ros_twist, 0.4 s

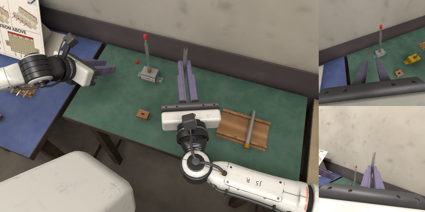R 557 -46 298, 94 35 0, 35 -94 0, 9. L 586 215 173, 67 -22 -71, -31 -95 0, 32. Camera 174 -123 797, 45 18 -87, 31 -95 -4

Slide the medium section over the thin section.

right_twist: {linear: {x: 0.001, y: -0.001, z: -0.030}, angular: {x: 0.00, y: 0.00, z: 0.00}}
right_gripper: {position: 0.006}
left_twist: {linear: {x: 0.000, y: 0.000, z: 0.000}, angular: {x: 0.00, y: 0.00, z: 0.00}}
left_gripper: {position: 0.032}
